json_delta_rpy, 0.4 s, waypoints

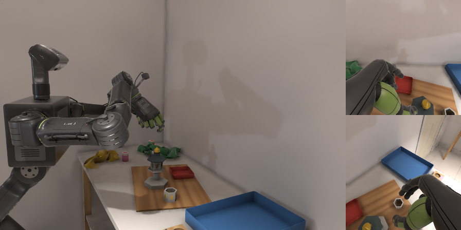R 479 -77 323, 26 44 -86, 65 -74 -18, 42, tips 15 18 124, 23 75 125, 6 75 125, -10 40 66, -21 39 60. L 469 119 287, 36 -56 -74, -84 -54 1, 46, tips 15 -5 125, 15 -88 126, 6 -44 74, -10 -40 67, -22 -39 59. Base. Camera 394 -1138 569, 15 97 -18, 99 -14 3

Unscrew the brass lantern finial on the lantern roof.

{"right": {"position": {"x": 14.0, "y": 90.6, "z": -59.8}, "rotation": {"roll": -19.1, "pitch": 13.4, "yaw": -12.9}, "thumb": {"thumb_x": 0.1, "thumb_y": 0.3, "thumb_z": 0.1}, "index": {"index_x": 0.1, "index_y": -0.6, "index_z": 0.1}, "middle": {"middle_x": 0.0, "middle_y": -0.5, "middle_z": 0.2}, "ring": {"ring_x": -0.1, "ring_y": 0.0, "ring_z": -0.8}, "little": {"little_x": 0.2, "little_y": 0.0, "little_z": 0.1}}, "left": {"position": {"x": -24.4, "y": 16.0, "z": -141.3}, "rotation": {"roll": 0.3, "pitch": 0.1, "yaw": -0.1}, "thumb": {"thumb_x": 0.0, "thumb_y": -0.1, "thumb_z": 0.1}, "index": {"index_x": 0.0, "index_y": -0.2, "index_z": 0.0}, "middle": {"middle_x": 0.0, "middle_y": 0.0, "middle_z": -0.7}, "ring": {"ring_x": 0.0, "ring_y": 0.0, "ring_z": 0.1}, "little": {"little_x": 0.9, "little_y": 0.3, "little_z": 0.2}}, "base": {"forward": 0.0, "left": 0.1, "turn_left": 0.0}}
